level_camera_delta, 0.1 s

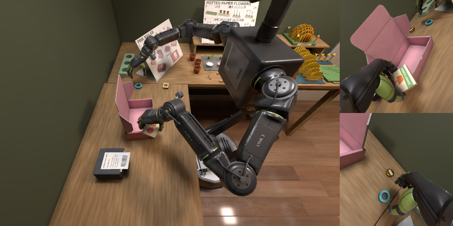R -194 653 852, -2 100 -1, -95 -2 -32, 70, tips 15 4 125, 21 89 126, 4 90 125, -12 89 122, -28 91 109. L -66 621 430, -2 100 1, 90 2 -43, 65, tips 15 -6 124, 21 -87 125, 4 -87 125, -13 -86 122, -27 -84 109. Base. Camera 1533, 2 77 63, 100 -2 0

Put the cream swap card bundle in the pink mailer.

R500500500500500500499t500500500i500500500r500500500l500501500 L475500547500465501485t500485499i500508499m500504500r500502500l500500500 B500500500
